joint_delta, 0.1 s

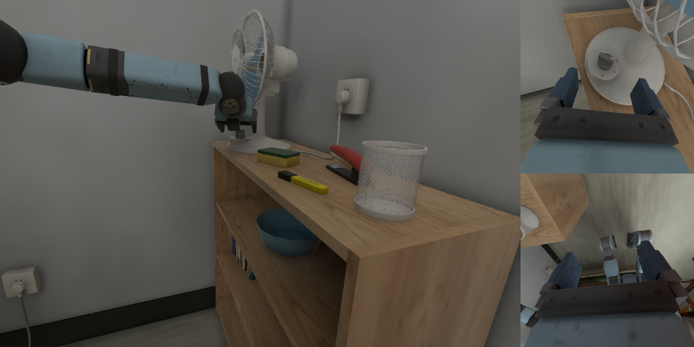R joints 98 2 -80 76 -84 102 -104, 583 93 1072, 0 0 -100, 0 -100 0, 94. L joints -5 79 0 87 23 -63 79, 521 873 881, 36 76 -54, 91 -42 1, 85. Torso joints 182. Camera 307 133 950, 35 90 -27, 93 -35 3

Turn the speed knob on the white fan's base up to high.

L507497491497481504503500
